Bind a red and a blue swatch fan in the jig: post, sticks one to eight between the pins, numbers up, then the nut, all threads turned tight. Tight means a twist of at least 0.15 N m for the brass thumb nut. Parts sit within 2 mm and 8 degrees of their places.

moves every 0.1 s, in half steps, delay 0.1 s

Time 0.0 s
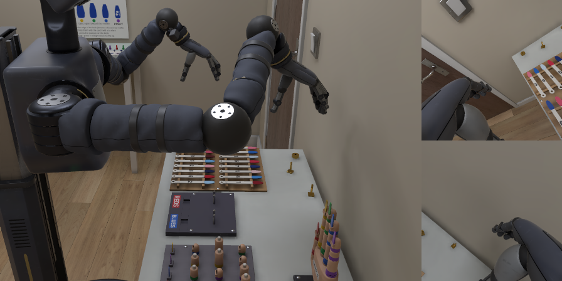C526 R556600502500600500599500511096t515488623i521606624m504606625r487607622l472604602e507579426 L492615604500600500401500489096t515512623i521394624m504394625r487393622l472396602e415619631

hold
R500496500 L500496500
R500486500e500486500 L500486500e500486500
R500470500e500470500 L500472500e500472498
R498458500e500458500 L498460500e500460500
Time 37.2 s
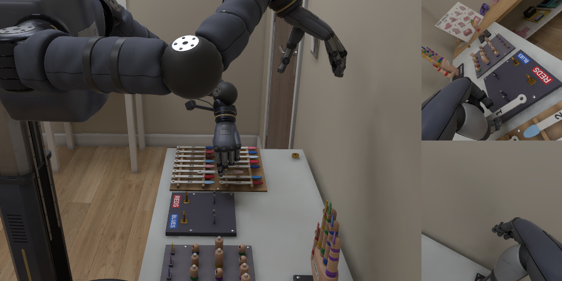C526 R554566475500600500600500494096t515488623i521606624m504606625r487607622l472604602e493546409 L507654512502600491502509600002t515467624i516443626m506456572r490460564l479460557e465600606

L457516438
L476528464
L490526485500500498500
L498514496
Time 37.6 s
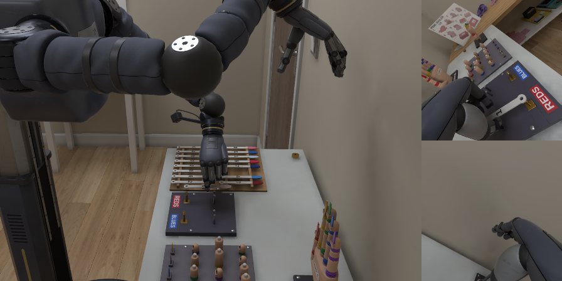C526 R554566475500600500600500494096t515488623i521606624m504606625r487607622l472604602e493546409 L499658501503600492502508600002t515467624i516443626m506456572r490460564l479460557e465606599

hold
hold
hold
L500500498500498500500
L500502496500496500500
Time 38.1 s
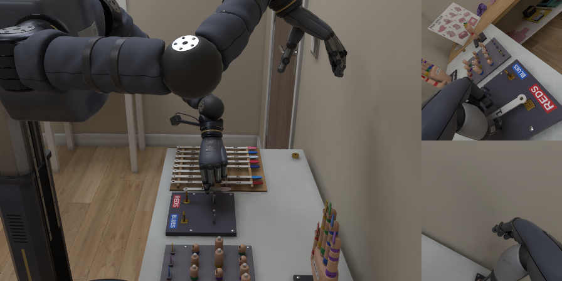C526 R554566475500600500600500494096t515488623i521606624m504606625r487607622l472604602e493546409 L499659501503600491502508600002t515467624i516443626m506456572r490460564l479460557e465607599

L500504498498496500500
L500506500
L500506500
L500504498
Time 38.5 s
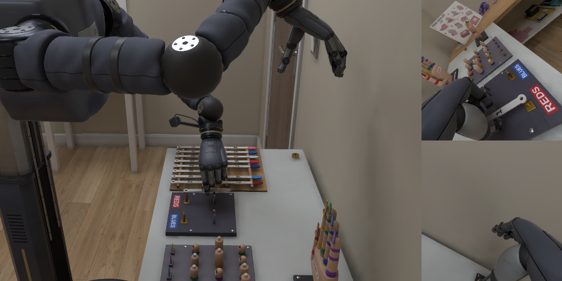C526 R554566475500600500600500494096t515488623i521606624m504606625r487607622l472604602e493546409 L499660500504600491499509600002t515467624i516443626m506456572r490460564l479460557e464607599

L500504498
L500502498
L502502500
L502500502
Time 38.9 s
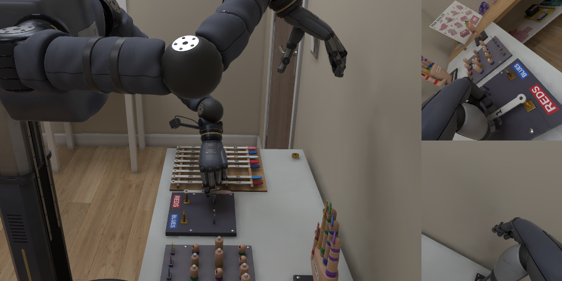C526 R554566475500600500600500494096t515488623i521606624m504606625r487607622l472604602e493546409 L499661500504600491499509600002t515467624i516443626m506456572r490460564l479460557e464608598

L500500504
L496500504
L494502503
L496502498
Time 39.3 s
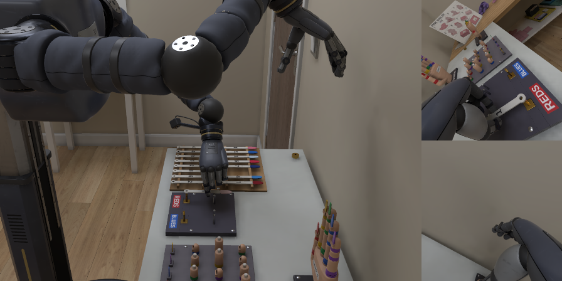C526 R554566475500600500600500494096t515488623i521606624m504606625r487607622l472604602e493546409 L499661500504600491499509600002t515467624i516443626m506456572r490460564l479460557e464608599

L500502496
L502502496
L502504500
L502504502
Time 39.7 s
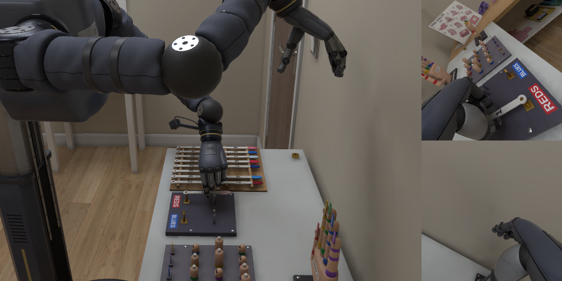C526 R554566475500600500600500494096t515488623i521606624m504606625r487607622l472604602e493546409 L499661500504600491499509600002t515467624i516443626m506456572r490460564l479460557e464608598

L502508502500500504500
L502510500501500508500
L502506500501500506500
hold
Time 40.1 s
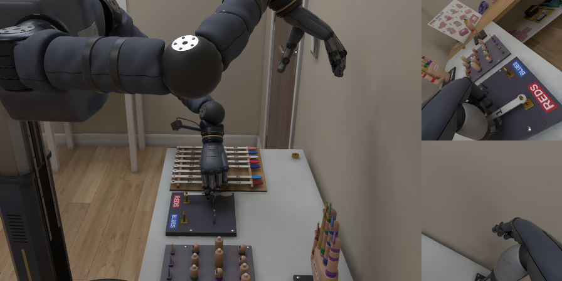C526 R554566475500600500600500494096t515488623i521606624m504606625r487607622l472604602e493546409 L499663500501600491499509600002t515467624i516443626m506456572r490460564l479460557e464608597

hold
hold
L502510500499500510500
L504520500500500516500
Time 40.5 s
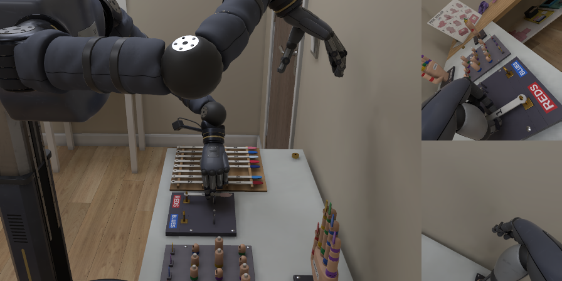C526 R554566475500600500600500494096t515488623i521606624m504606625r487607622l472604602e493546409 L500663500500600491499509600002t515467624i516443626m506456572r490460564l479460557e464608597

L500516500500500500500e504498498
L496506500500500480500
L492500501501500472500
L490502499501500472500t500499500
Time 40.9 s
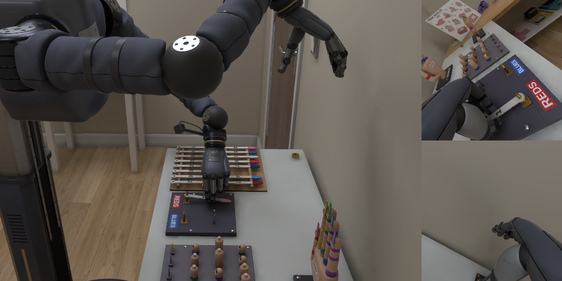C526 R554566475500600500600500494096t515488623i521606624m504606625r487607622l472604602e493546409 L500666500500600491499509600002t515467624i516443626m506456572r490460564l479460557e464608597

L494502499500500482500i500501500
L498500500t500501500i500499500
Lt500502500i500498500
Lt500504500i499496500
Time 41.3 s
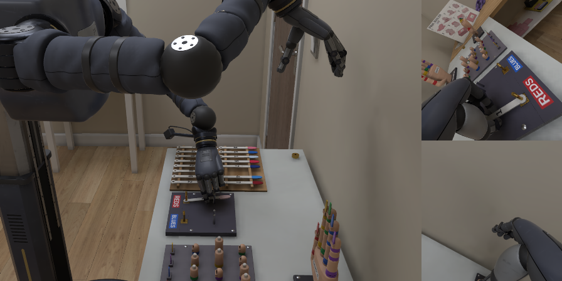C526 R554566475500600500600500494096t515488623i521606624m504606625r487607622l472604602e493546409 L499667500514599491500509600003t515468624i516442626m506456572r490460564l479460557e461609599

Lt500505500i499495500
hold
hold
Lt500502500i500499500
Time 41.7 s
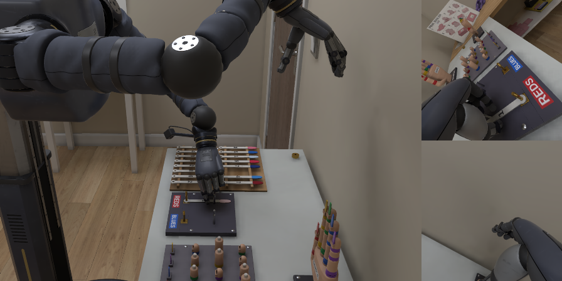C526 R554566475500600500600500494096t515488623i521606624m504606625r487607622l472604602e493546409 L499667500513599491500509600009t515472624i515438626m506456572r490460564l479460557e461609599

hold
L500498500
L500488500
L498478504t500499500i499497500m500500501r500500501l500500501
L495478525500500502500t500497500i499498500m500500502
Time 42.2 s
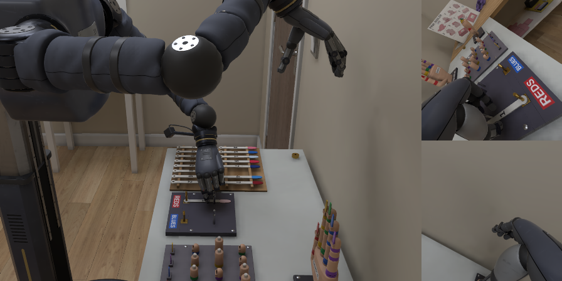C526 R554566475500600500600500494096t515488623i521606624m504606625r487607622l472604602e493546409 L499665500513599491500509600011t515473624i515437626m506456572r490460564l479460557e461609599

L489484549498500504500r500500502
L486492572499500506500l500500501
L483498584501502508500t500498500i500502499m500500501l501501501
L483498588501502508500i500504499m500501500r500500499
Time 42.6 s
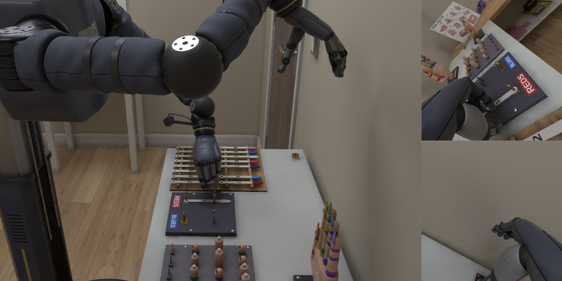C526 R554566475500600500600500494096t515488623i521606624m504606625r487607622l472604602e493546409 L496662513510599491500509600009t515471624i515436626m506456573r490460566l478460559e458603608

L481498589499502508500i500501500m500500501r500500501
L481500589499502508500i500502500m500500499r500500499
L481500587501500508500t500499500l500500499
L485500580501500508500i500499500m500500501r500499500l500500501
